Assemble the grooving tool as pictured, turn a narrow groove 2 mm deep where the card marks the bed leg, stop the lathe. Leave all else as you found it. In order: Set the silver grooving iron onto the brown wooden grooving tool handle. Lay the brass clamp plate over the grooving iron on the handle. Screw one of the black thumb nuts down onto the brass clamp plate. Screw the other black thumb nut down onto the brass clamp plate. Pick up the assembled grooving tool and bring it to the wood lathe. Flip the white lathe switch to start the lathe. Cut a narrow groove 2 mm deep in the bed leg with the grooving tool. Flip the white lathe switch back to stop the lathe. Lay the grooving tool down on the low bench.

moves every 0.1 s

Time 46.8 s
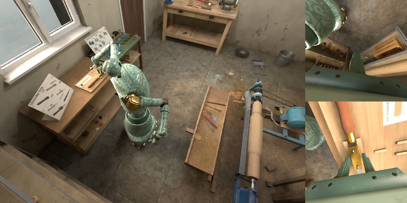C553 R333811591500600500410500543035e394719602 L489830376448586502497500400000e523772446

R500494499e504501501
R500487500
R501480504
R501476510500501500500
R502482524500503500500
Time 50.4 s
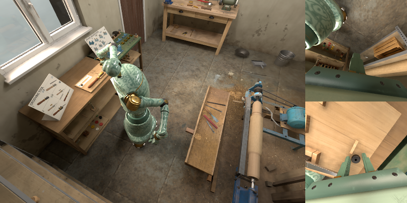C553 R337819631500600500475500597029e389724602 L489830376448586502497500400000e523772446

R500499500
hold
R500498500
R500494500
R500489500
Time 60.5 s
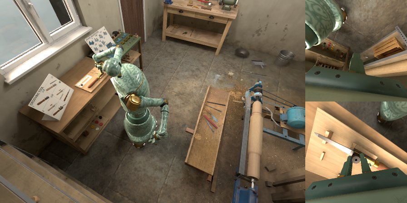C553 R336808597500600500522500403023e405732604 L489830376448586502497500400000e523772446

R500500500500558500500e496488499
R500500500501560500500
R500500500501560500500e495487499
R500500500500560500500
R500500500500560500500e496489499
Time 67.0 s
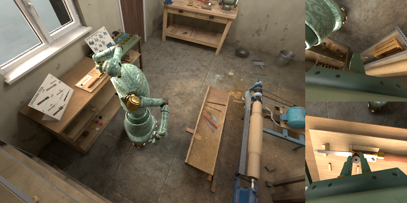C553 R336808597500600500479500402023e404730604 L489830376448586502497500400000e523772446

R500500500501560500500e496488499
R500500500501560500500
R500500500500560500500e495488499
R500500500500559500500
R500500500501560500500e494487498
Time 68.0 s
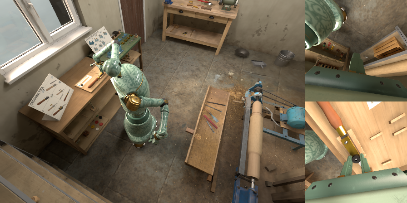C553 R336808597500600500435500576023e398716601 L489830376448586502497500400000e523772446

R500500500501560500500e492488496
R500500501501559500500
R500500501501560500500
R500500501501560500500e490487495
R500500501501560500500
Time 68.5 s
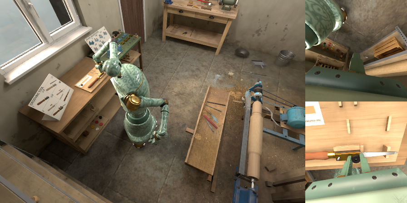C553 R336808597500600500539500592023e393709599 L489830376448585502497500400000e523772446

R500500501501559500500
R500500501501560500500e489488493
R500500501501559500500
R501500501501560500500
R501500501501560499500
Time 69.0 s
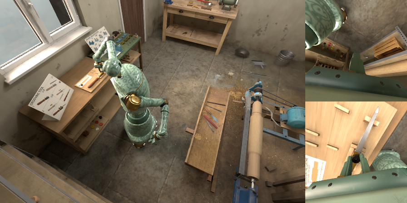C553 R336808597499600499600501507023e387702595 L489830376448586502497500400000e523772446

R501500501501560499500e484487490
R501500501501560499500
R501500501501560499500
R501500501501555499500
R501500501501535500500
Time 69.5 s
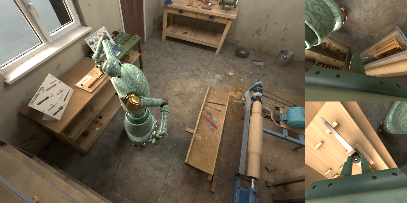C553 R336808597500600500556500417023e378695589 L489830376448586502497500400000e523772446

hold
R501500501500502499500
hold
hold
R501499501500475500519
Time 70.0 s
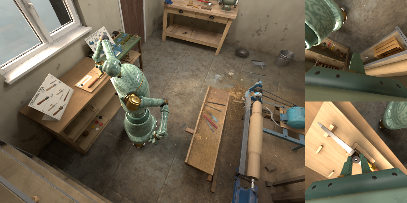C553 R336808597500600500555500416024e377694588 L489830376448586502497500400000e523772446

R501499501500450500500
R500499500500440500500
R500500500500440499500e518515514
R500500499499440499500
R500500500499441500500
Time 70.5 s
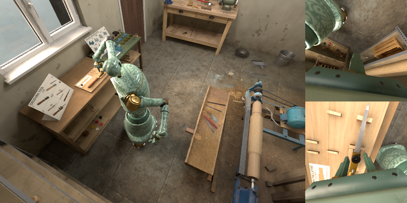C553 R336808597500600500599500511042e386701594 L489830376448586502497500400000e523772446

R500500500499441500500
R500500500500440500500e513515509
R500500500500440500500
R500500500499441500500
R500499499499441499500e510514506
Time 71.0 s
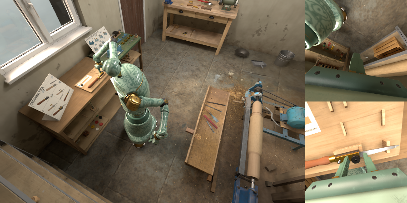C553 R336808597500600500535500594042e393708598 L489830376448586502497500400000e523772446

R500499499500440500500
R500500500500441500500
R500500500500441500500e509514505
R500500500499441500500
R500500500499440500500e508514504
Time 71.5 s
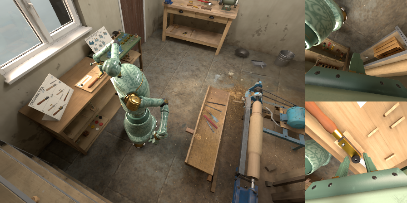C553 R336808597500600500432500573042e398715601 L489830376448586502497500400000e523772446

R500500500500440499500
R500499500500441500500e507513503
R500499500500440500500
R500499500500440500500e506513502
R500500500499441500500
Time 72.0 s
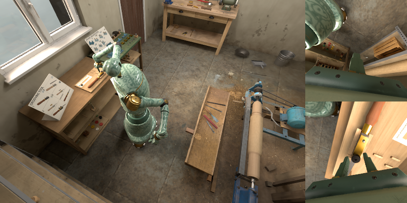C553 R336808597500600500404500472042e401722603 L489830376448586502497500400000e523772446

R500500500499440500500e507515502
R500500501500440500500
R501500500500441500500e506514502
R500499500499441500500
R500499500499440500500e505514501
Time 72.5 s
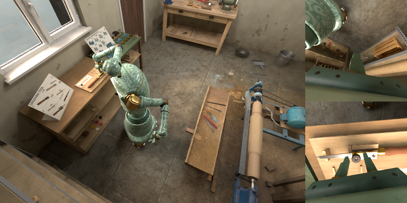C553 R336808597500600500482500402042e404729604 L489830376448585502497500400000e523772446

R500500500500440500500
R500500500500445500500e503513500
R500500500500465500500
R500500500500491500460
R500500500500523500460
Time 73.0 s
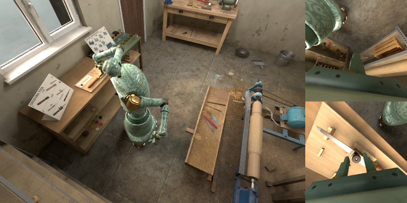C553 R336808597500600500540500408025e406734604 L489830376448586502497500400000e523772446

R500499500500547500460e498490500
R500499500500558500500
R500500500500560500500e495488499
R500500500501560500500
R500500500501561500500e495488499
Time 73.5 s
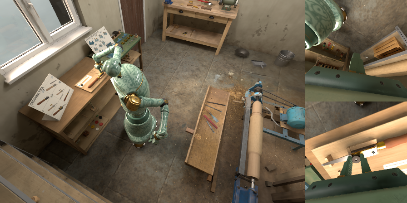C553 R336808597500600500439500421023e403728603 L489830376448586502497500400000e523772446

R500500500500560500500
R500500500500560500500e496489499
R500500500500560500500
R500500500501559500500
R500500500501560500500e493487497
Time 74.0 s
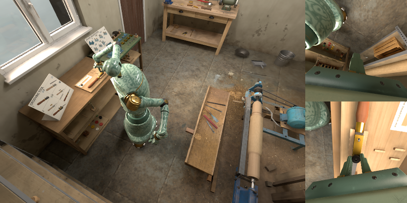C553 R336808597500600500402500519023e400721602 L489830376448585502497500400000e523772446

R500500501500560500500
R500500501500560500500
R500500501501560500500e492488497
R500500500501560500500
R500500501501560500500
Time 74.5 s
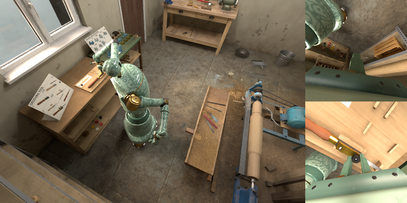C553 R336808597500600500474500596023e397714601 L489830376448585502497500400000e523772446

R500500501501559500500e492489496
R500500501501560500500
R500500501501559500500
R500500501501560500500
R501500501501560500500e489487493
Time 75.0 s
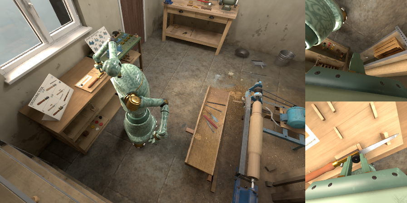C553 R336808597500600500575501566023e391706598 L489830376448586502497500400000e523772446

R501500501501559500500
R501500501501559499500
R501500501501560499500
R501500501501560499500e486487490
R501500501501559499500
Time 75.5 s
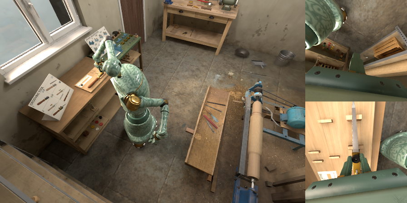C553 R336808597500600499593500463023e384699593 L489830376448586502497500400000e523772446

R501500501501559500500
R501500501501556500500
R501500501501535499500
R501500501500513499500
hold
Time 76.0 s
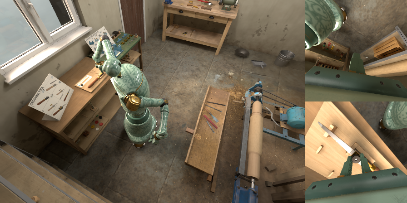C553 R336808597500600500552500414023e378695588 L489830376448586502497500400000e523772446

hold
R501499501500476500518
R501499501500452500500
R500499500499443500500
R500500500499443499500e518515514
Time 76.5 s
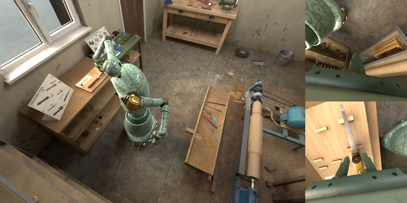C553 R336808597500600500593500464041e383698592 L489830376448586502497500400000e523772446

R500500500500443499500
R500500500500443500500
R500500499499443500500
R500499499499443500500e514515509
R500499500500443500500
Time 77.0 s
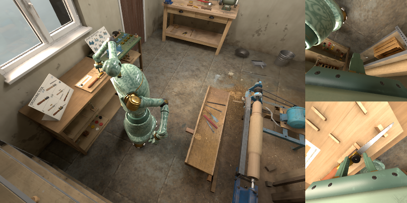C553 R336808597500600500577500564041e390705597 L489830376448586502497500400000e523772446

R500500500500443500500
R500500500500443500500e510514506
R500500500499443499500
R500500500499443499500
R500500500499443500500e508513505
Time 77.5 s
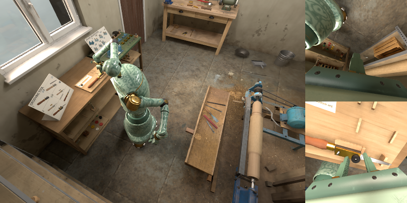C553 R336808597500600500482500598041e395712600 L489830376448586502497500400000e523772446

R500499500500443500500
R500499500500444500500e508513504
R500500500500443500500
R500500500499443500500e507513503
R500500500499443500500
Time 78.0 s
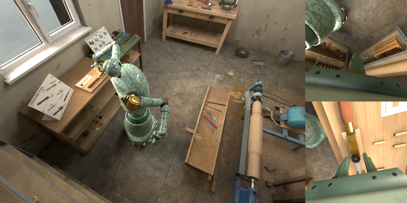C553 R336808597500600500406500533041e400719602 L489830376448586502497500400000e523772446

R500500500500443500500e507514503
R500499500500443500500
R500499500500443500500
R500500500500443500500e506514502
R500500500499447500500
